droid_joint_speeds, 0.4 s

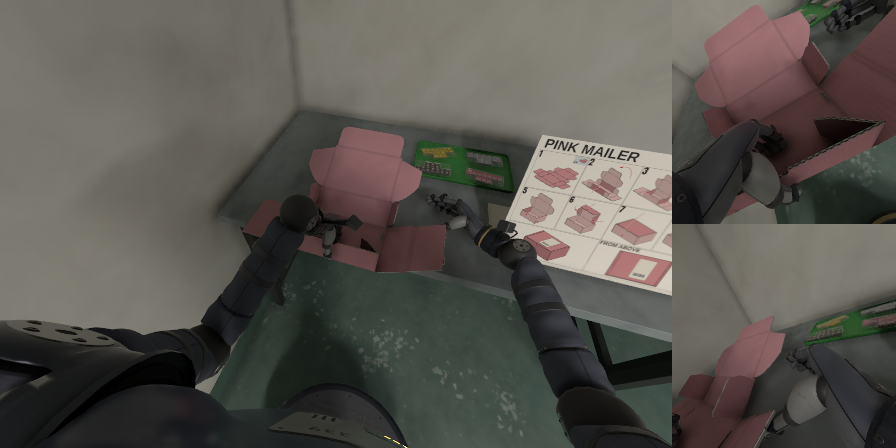R joints 29 22 -25 67 107 -40 -16, 644 -94 51, 3 93 -38, 97 6 22, 93, tips 15 -8 124, 21 101 126, 4 101 126, -13 101 122, -27 99 105. L joints 14 12 -18 116 12 -94 27, 486 137 22, -13 -14 -98, -99 -1 13, 57, tips 15 -10 124, 21 -81 125, 4 -83 124, -12 -78 121, -27 -80 110. Torso joints 659. Base. Head 16 51. Camera 122 21 585, 61 18 -78, 28 -96 0

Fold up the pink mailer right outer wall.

[0.18, -0.25, -0.04, -0.40, 0.22, -0.25, -0.20, 0.00, 0.000, -0.004, -0.003, 0.000, 0.002, 0.000, 0.000, 0.003, -0.001, 0.000, 0.003, 0.000, -0.001, 0.003, -0.003, 0.00, 0.00, 0.00, 0.01, 0.00, -0.01, 0.00, 0.41, 0.000, 0.000, 0.000, 0.000, 0.000, 0.000, 0.000, 0.000, 0.000, 0.000, 0.000, 0.000, 0.000, 0.000, 0.000, -0.003, 0.000, 0.000, 0.000, 0.00, 0.00]
